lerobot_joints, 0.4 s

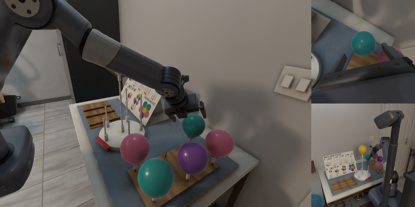R joints 24 53 62 37 37 -95, 717 -201 1036, 63 12 -77, 59 -72 37, 110. Torso joints 578. Base. Camera 321 -548 1340, 50 74 -45, 84 -54 5
{"j1.pos": 23.8, "j2.pos": 52.8, "j3.pos": 62.2, "j4.pos": 37.1, "j5.pos": 36.6, "j6.pos": -94.7, "grip.pos": 100, "t1.pos": 578.4, "forward.pos": 0.0, "left.pos": 0.0, "turn_left.pos": 0.0}

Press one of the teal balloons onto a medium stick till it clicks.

{"j1.pos": 22.1, "j2.pos": 59.8, "j3.pos": 55.2, "j4.pos": 36.2, "j5.pos": 35.7, "j6.pos": -92.7, "grip.pos": 100, "t1.pos": 578.4, "forward.pos": -0.1, "left.pos": 0.0, "turn_left.pos": 0.0}
